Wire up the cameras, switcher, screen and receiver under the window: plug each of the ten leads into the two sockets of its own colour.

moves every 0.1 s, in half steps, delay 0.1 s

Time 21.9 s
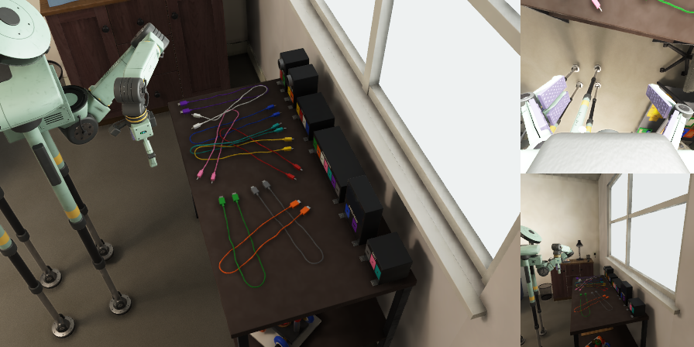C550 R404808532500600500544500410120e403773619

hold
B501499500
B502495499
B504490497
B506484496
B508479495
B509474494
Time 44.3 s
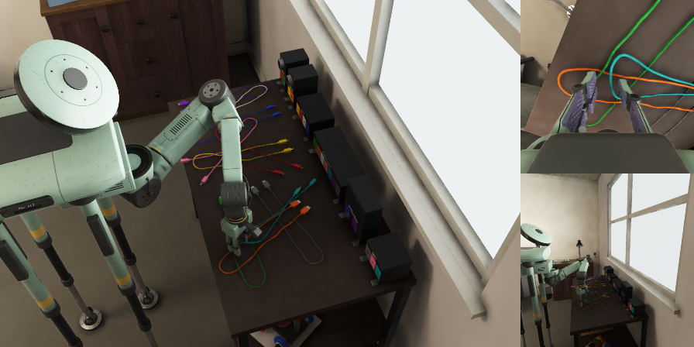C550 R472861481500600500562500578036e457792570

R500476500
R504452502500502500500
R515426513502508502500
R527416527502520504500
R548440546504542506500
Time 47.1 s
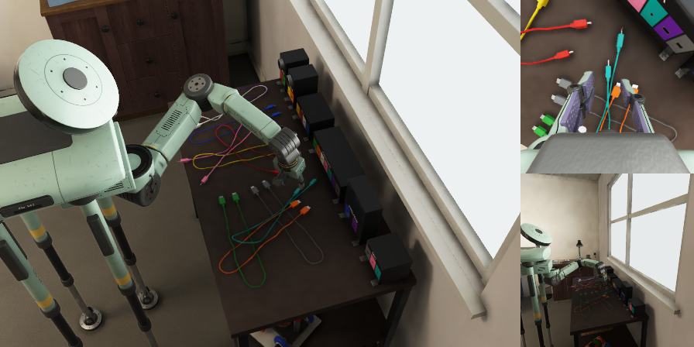C550 R516849532514597521583500444043e444797583

R504544504482502511500
R504548504488502508500
R502542502
R500532500
R498520500
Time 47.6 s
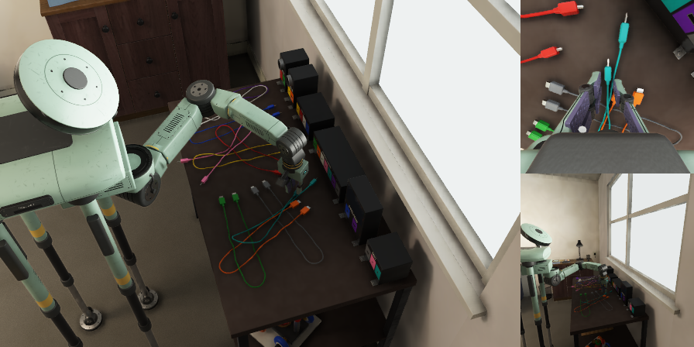C550 R517859533506599510582500443020e444805585

R500508500
hold
hold
hold
R500502500
R500508500
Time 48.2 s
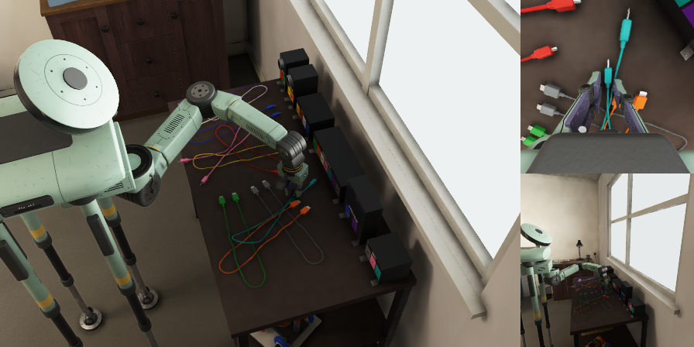C550 R517862533507599510582500443020e444806585

R500512500
R500512500
R500512500
R500512500
R500500500
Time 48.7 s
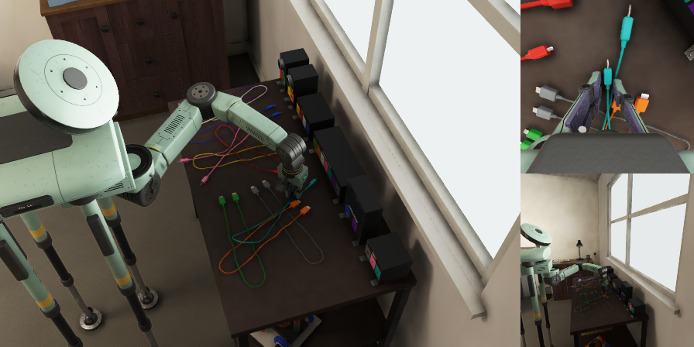C550 R517864533507599510582500443020e444808585

hold
hold
hold
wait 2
R500500500500498500500
R502498500500496500480
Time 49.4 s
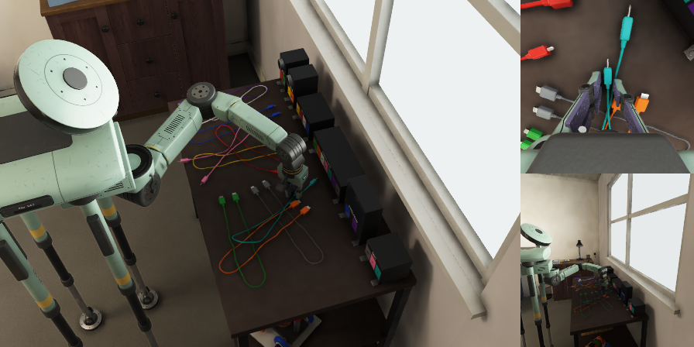C550 R517864533507599510583500444020e444808585

R502498500500496500500
hold
hold
hold
hold
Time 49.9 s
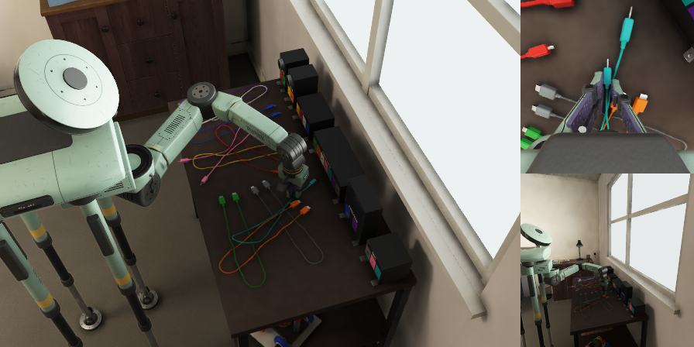C550 R517864533506599510584500445012e445807585

hold
hold
hold
hold
R500478500
R502452496
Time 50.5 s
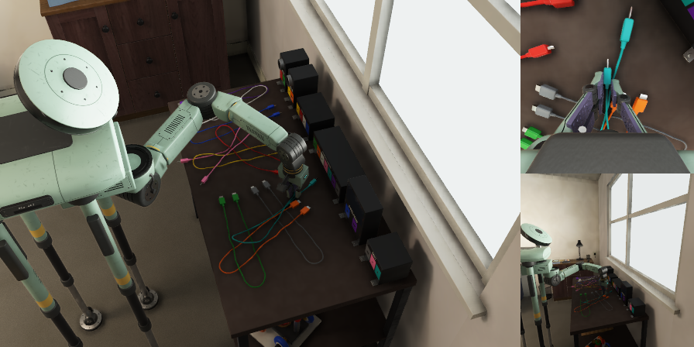C550 R517864533506599510584500445011e445807585

R503422476500504498500
R506410450502510498500
R509430414504518498500
R512466387504526498500
R517492373504530498500
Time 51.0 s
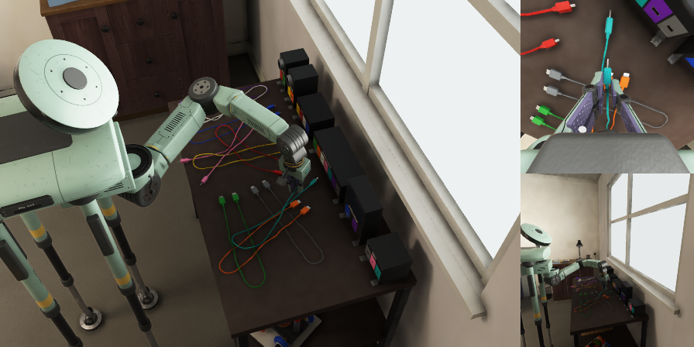C550 R518846523509599511580500440011e450798579

R519502375502530498500
R525504377502530496500
R535504379502530496500
R545504380502532496500
R554506384502532494500
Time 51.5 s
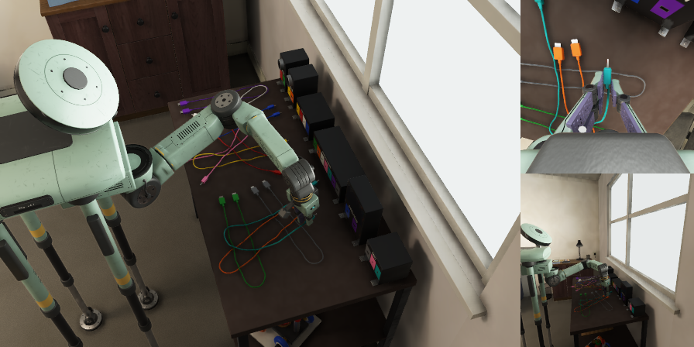C550 R525845490514598511560501420011e469795559

R560506392502530494500
R568506395500530494500
R576506399500528494500
R580512407500524494500
R583522425500516494500
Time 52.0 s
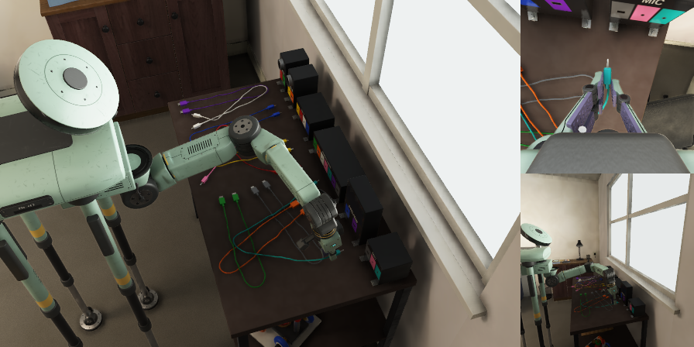C550 R542847460519598508536501407011e482797531

R578532453500508496500
R563532482
R540528500
R520514507
hold
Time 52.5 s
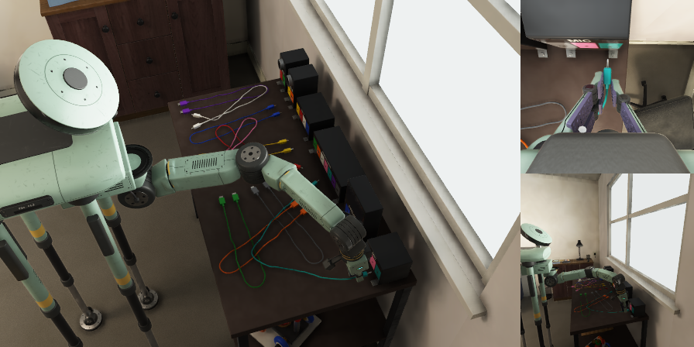C550 R559854449522597507528500404011e486802512

hold
hold
hold
R502500502500500504500
R506498502496500510500
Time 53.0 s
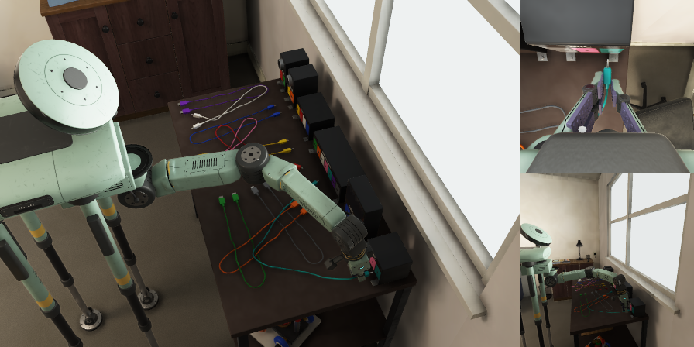C550 R560854449522597507528500404011e486803512

R510498500495498516500
R510498500495498518500
R510498500497500516500
R510496500497500516500
R510496500497500516500
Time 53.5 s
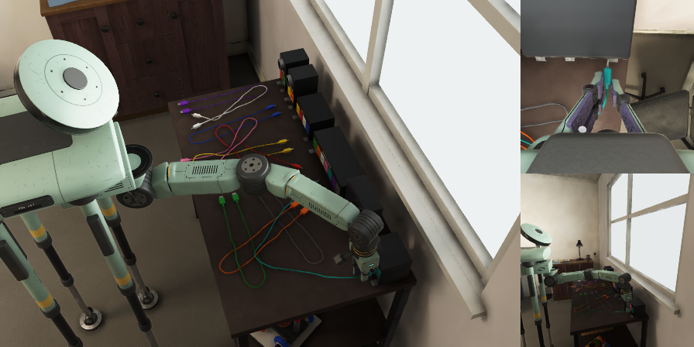C550 R562854450508600503529500404011e486804503

R510498500
R510500502500500502500
R512500504
R514500505
R518502507
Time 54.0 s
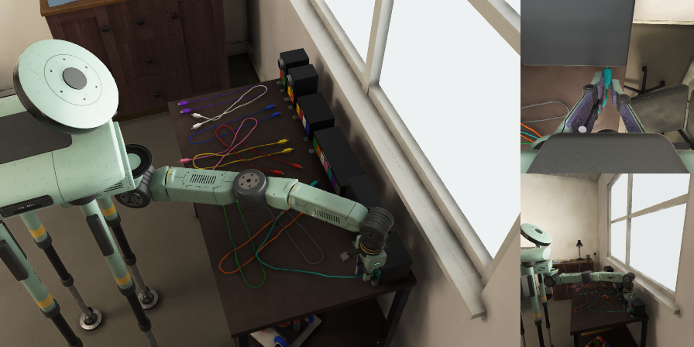C550 R564853449500600501529501404011e484805489

R500502500
R500502500
hold
hold
R502500500500500500500
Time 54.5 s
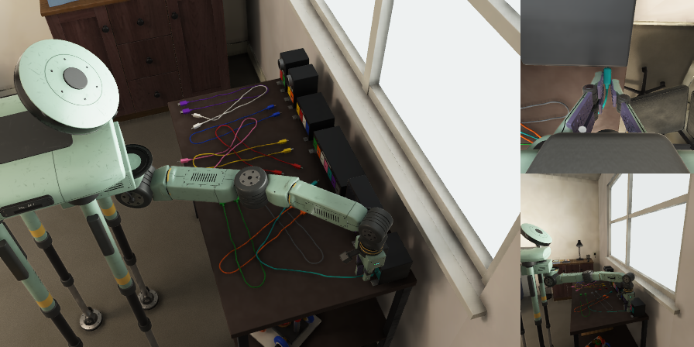C550 R564853449501600501529501404011e485805492

R502500502
R500500502500498498500
R496500500
R494500500
hold
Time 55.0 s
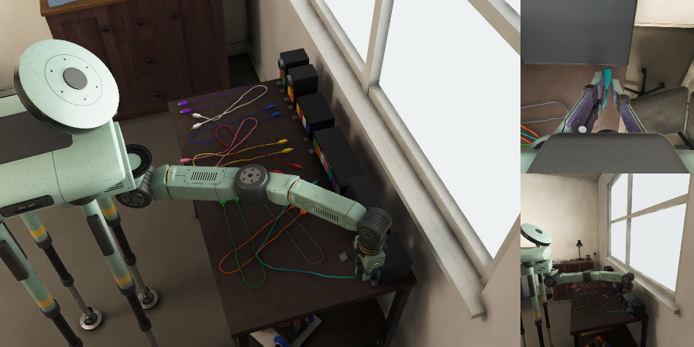C550 R563853450502600501530500405011e485805494

hold
hold
R506496500498502500500
R512494502
R520496503500500498500
R524500507
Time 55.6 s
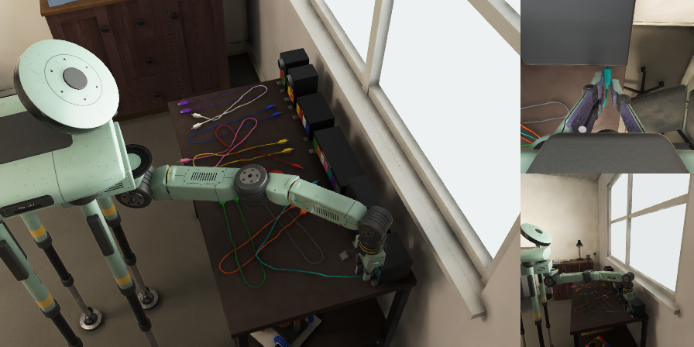C550 R564853449501600500529499404011e485805492

R522504507502500496500
R522504507504500492500
hold
R522504509
hold
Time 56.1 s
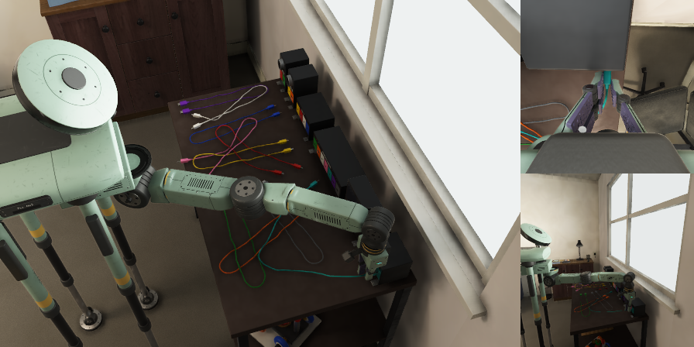C550 R565852450501600501529501404011e482805483

hold
R524504507502500488500
R522506507501498484500
R524504507500496488500
R522502507498494496500
R522502507500496496500
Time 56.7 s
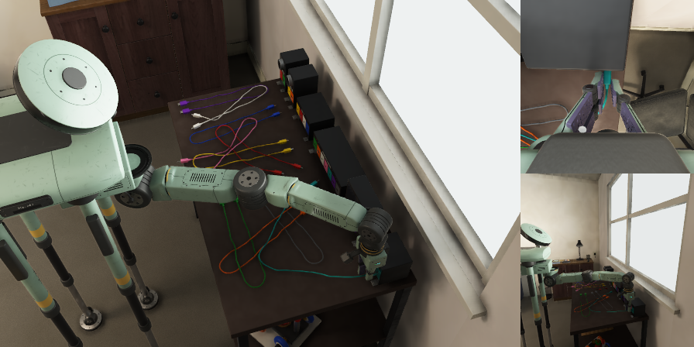C550 R565853450504600502530500405011e484805490

R520504507502500492500
hold
R520502509
hold
hold
